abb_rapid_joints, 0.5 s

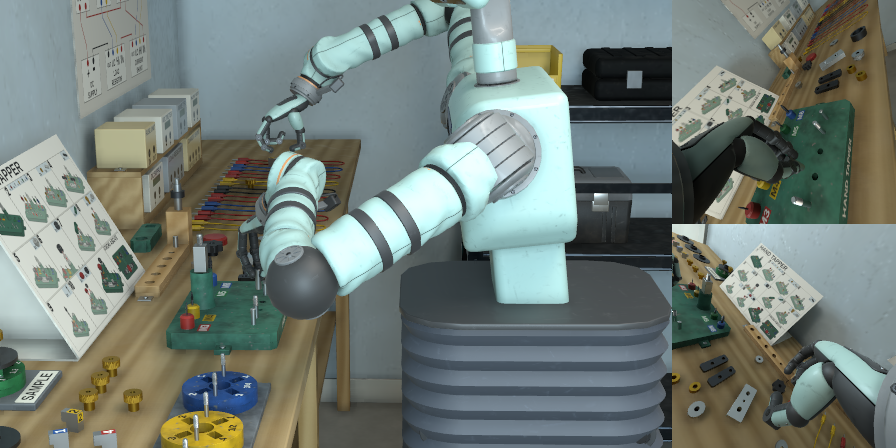R joints 29 123 -33 121 140 -35 2, 410 -364 204, -3 20 -98, 95 30 3, 18, tips 14 18 91, 14 61 92, 5 37 62. L joints 57 43 -54 129 67 -90 77, 405 19 91, 4 -9 -100, -77 63 -9, 2, tips 14 -31 105, 20 -44 105, 5 -46 105. Torso joints 256. Base. Camera 153 1704 617, 7 -96 -26, -100 -7 -1
T_ROB_R: MoveAbsJ [29.4,122.7,-33.4,120.6,140.2,-34.7,2.1], vmax, fine, tool0;
T_ROB_R: g_MoveTo 17.7;
T_ROB_R: Set_thumb [13.6,18.3,90.7];
T_ROB_R: Set_index [13.8,60.5,91.8];
T_ROB_R: Set_middle [5.4,36.7,62.5];
T_ROB_L: MoveAbsJ [57.2,42.8,-54.3,129.2,66.7,-90.3,76.6], vmax, fine, tool0;
T_ROB_L: g_MoveTo 1.6;
T_ROB_L: Set_thumb [13.8,-30.8,104.7];
T_ROB_L: Set_index [20.5,-44.3,105.4];
T_ROB_L: Set_middle [5.0,-45.7,105.2];
Set_torso [255.7];
Set_base [0.0,0.0,0.0];

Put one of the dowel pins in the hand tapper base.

T_ROB_R: MoveAbsJ [37.3,128.1,-45.1,114.2,146.7,-40.5,-14.6], vmax, fine, tool0;
T_ROB_R: g_MoveTo 18.2;
T_ROB_R: Set_thumb [13.6,17.9,91.4];
T_ROB_R: Set_index [13.7,60.5,91.8];
T_ROB_R: Set_middle [5.4,36.8,62.5];
T_ROB_L: MoveAbsJ [57.2,41.0,-57.7,126.3,66.2,-91.8,75.2], vmax, fine, tool0;
T_ROB_L: g_MoveTo 0.5;
T_ROB_L: Set_thumb [14.1,-36.1,103.2];
T_ROB_L: Set_index [19.2,-42.7,104.8];
T_ROB_L: Set_middle [4.9,-42.1,103.4];
